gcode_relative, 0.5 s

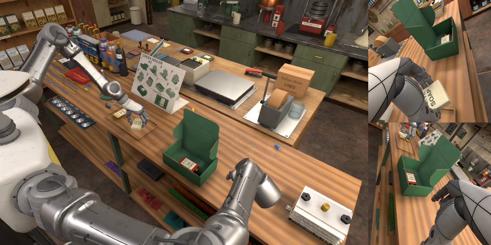R 606 -418 172, 4 8 -100, 47 88 9, 74, tips 9 -10 133, 16 112 134, 6 47 80, -11 43 71. L 546 211 126, 0 0 -100, -66 75 0, 50, tips 13 -16 134, 25 -82 135, 7 -82 136, -12 -82 131. Base. Camera 153 -664 935, 48 58 -65, 77 -64 0

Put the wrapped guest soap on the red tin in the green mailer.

T1 G91 G1 X0.1 Y-0.6 Z-0.3 A0.0 B0.0 C0.0 S73.5
T2 G91 G1 X-9.9 Y-96.4 Z1.5 A0.0 B-0.1 C20.4 S35.0
T2 M100 (thumb) -1.0 0.1 -0.1
